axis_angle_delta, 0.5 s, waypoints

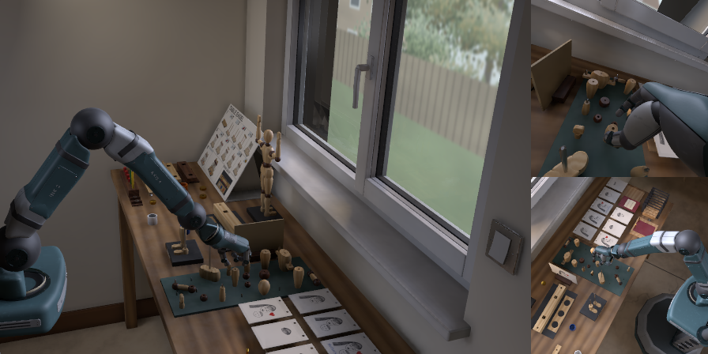R 620 142 86, 9 33 -94, 97 -23 1, 21, tips 15 22 124, 15 72 125, 7 44 74. Base. Camera 342 -1376 1004, 21 90 -39, 98 -21 4

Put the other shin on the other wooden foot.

position: -0.1 -0.3 -3.0; rotation: -0.65 -0.66 0.36 0.1; thumb: 0.0 0.0 0.0; index: 0.0 -0.1 0.0; middle: 0.0 0.0 0.1
